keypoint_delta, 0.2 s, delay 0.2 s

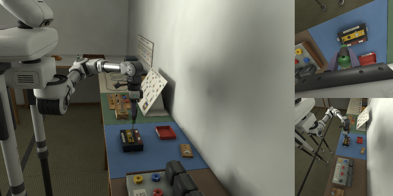R -40 482 1019, 1 100 -1, -12 1 99, 31. Base. Camera 709, 2 37 93, 100 -7 0

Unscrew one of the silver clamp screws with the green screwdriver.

R497503503525500522477501478 B500500500
